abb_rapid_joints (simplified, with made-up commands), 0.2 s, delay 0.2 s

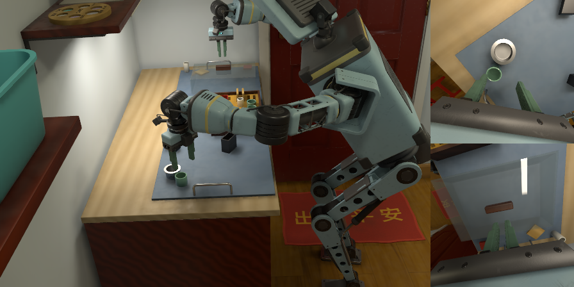R joints 138 50 -89 77 -84 104 -70, 587 -377 156, 0 0 -100, 99 14 0, 13. L joints 137 54 -100 73 98 -94 -17, 591 433 91, -1 -1 -100, -58 -82 1, 62. Torso joints 312. Base. Camera 204 1681 931, 18 -84 -52, -98 -17 -7
T_ROB_R: MoveAbsJ [138.0,50.0,-89.0,76.8,-83.7,103.9,-70.4], v10, fine, tool0;
T_ROB_R: g_MoveTo 13.0;
T_ROB_L: MoveAbsJ [137.5,54.2,-99.8,73.3,98.2,-94.3,-16.7], v10, fine, tool0;
T_ROB_L: g_MoveTo 62.3;
Set_torso [311.9];
Set_base [0.0,0.0,0.0];

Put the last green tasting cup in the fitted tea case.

T_ROB_L: MoveAbsJ [135.8,54.3,-99.8,72.1,97.4,-92.7,-17.9], v40, fine, tool0;
